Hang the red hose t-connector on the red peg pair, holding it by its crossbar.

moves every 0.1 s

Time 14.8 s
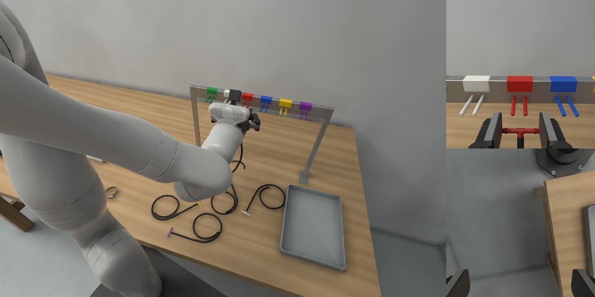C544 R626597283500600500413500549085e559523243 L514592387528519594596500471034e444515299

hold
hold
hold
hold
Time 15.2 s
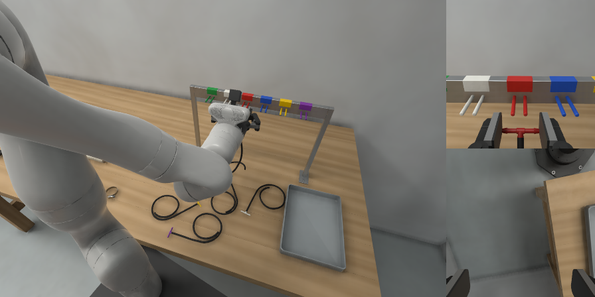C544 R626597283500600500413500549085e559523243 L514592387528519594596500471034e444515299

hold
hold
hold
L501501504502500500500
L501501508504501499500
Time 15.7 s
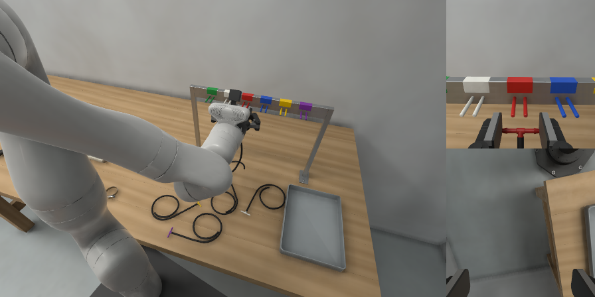C544 R626597283500600500413500549085e559523243 L515592387528518594596500471034e445515300

L502502512505501498500
L503501513506501498500
L504502514507500498500
L504501515508500497500
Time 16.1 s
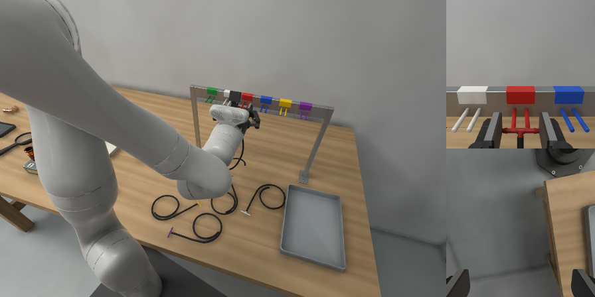C544 R626597283500600500413500549085e559523243 L516592393530509595595500470034e453517310

L505502515508500497500
L504503513507500498500
L504504510506500499500
L503504508504500499500
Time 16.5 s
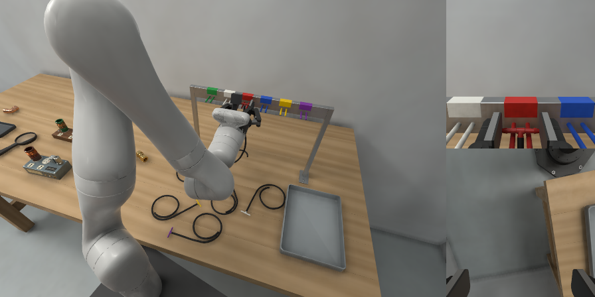C544 R626597283500600500413500549085e559523243 L517593398530500595595500470034e465521324

L502503506502500499500
L501502504
L501501502
L500501501
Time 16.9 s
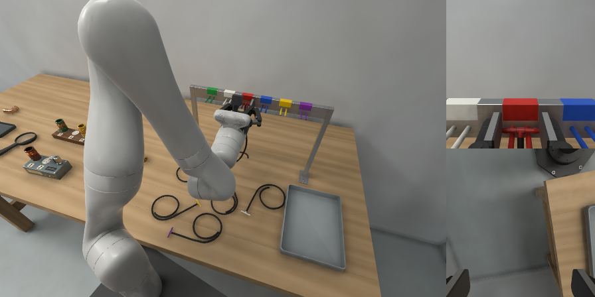C544 R626597283500600500413500549085e559523243 L518594400530496595595500470034e468523328

hold
hold
hold
hold
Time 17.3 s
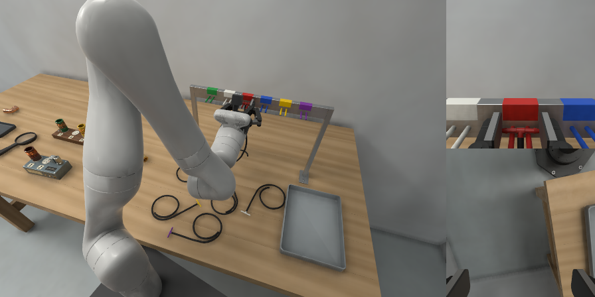C544 R626597283500600500413500549085e559523243 L518594400530497595595500470034e468523327

hold
hold
hold
L500501500500500500513
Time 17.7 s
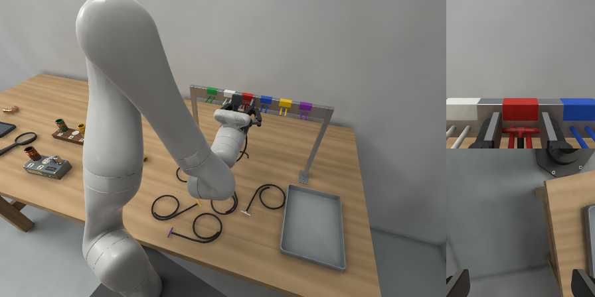C544 R626597283500600500413500549085e559523243 L518594400530497595595500470034e468523327

hold
hold
hold
hold
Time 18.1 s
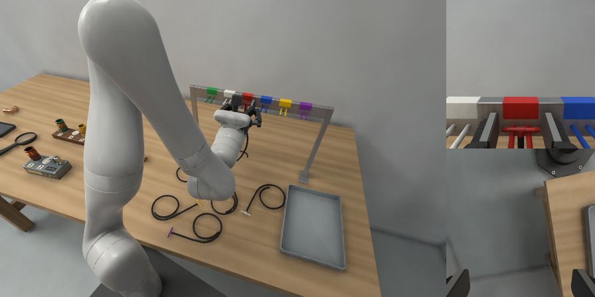C544 R626597283500600500413500549085e559523243 L518595400530497595595500470045e468523328

L500499500
hold
L499499498499500500500
L498499494498500501500
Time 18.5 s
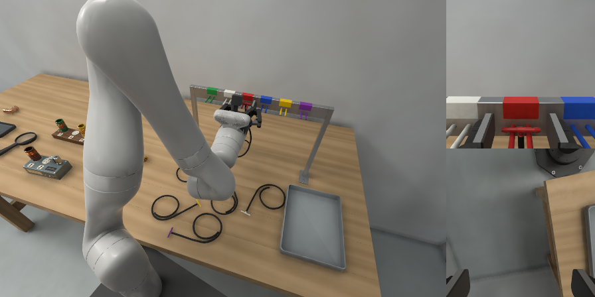C544 R626597283500600500413500549085e559523243 L518594400530497595595500470047e467523327

L497499488496500502500
L495498484493500502500
L493497479491500502500e462486463
L491498474489500503500e454487455
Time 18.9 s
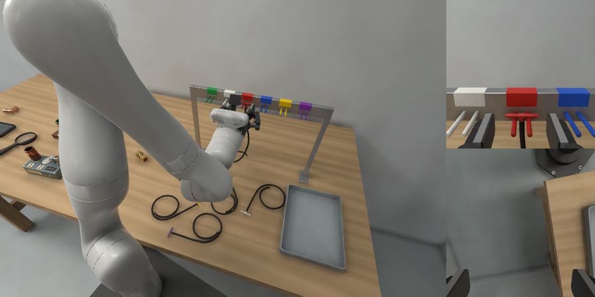C544 R626597283500600500413500549085e559523243 L516594393530507595595500470047e457518315

L492498473489500504500e454490447
L493498475489500504500
L495499480491500503500
L496498484493501502500
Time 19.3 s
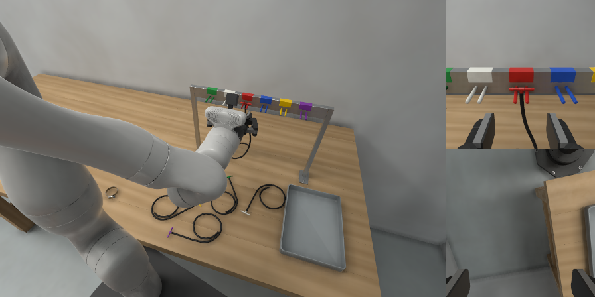C544 R626597283500600500413500549085e559523243 L512593382529522593595500470047e440515295

L497499491
L499499497498500500500
hold
hold
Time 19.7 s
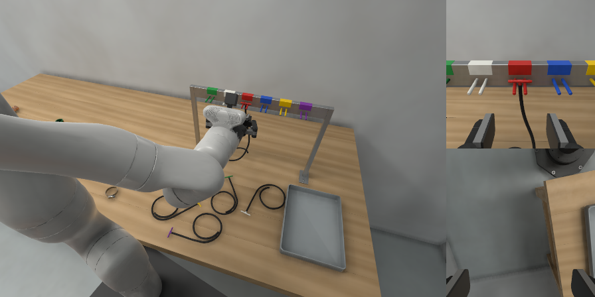C544 R626597283500600500413500549085e559523243 L512593380529526592595500470047e436516289

hold
hold
hold
hold
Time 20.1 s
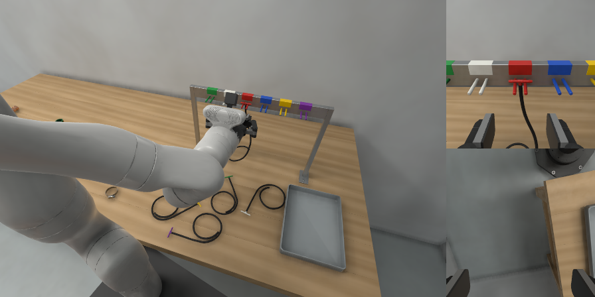C544 R626597283500600500413500549085e559523243 L512593380529526592595500470047e436516289

hold
hold
hold
hold
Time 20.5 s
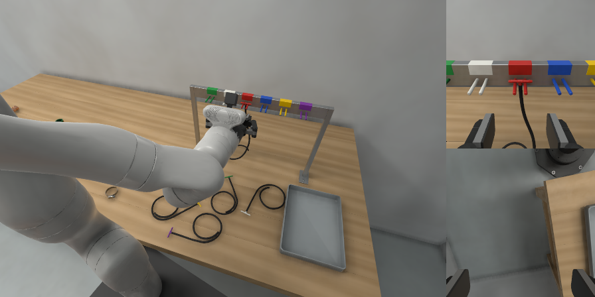C544 R626597283500600500413500549085e559523243 L512593380529526592595500470047e436516289

hold
hold
hold
hold
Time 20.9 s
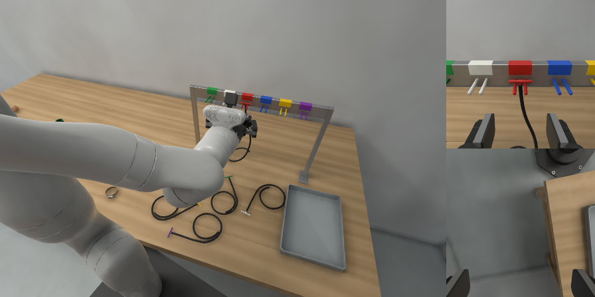C544 R626597283500600500413500549085e559523243 L512593380529526592595500470047e436516289

hold
hold
hold
hold
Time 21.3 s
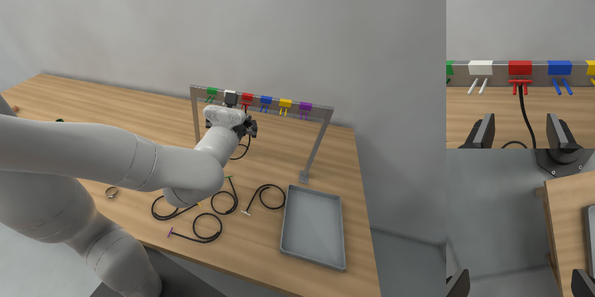C544 R626597283500600500413500549085e559523243 L512593380529526592595500470047e436516289

hold
hold
hold
hold
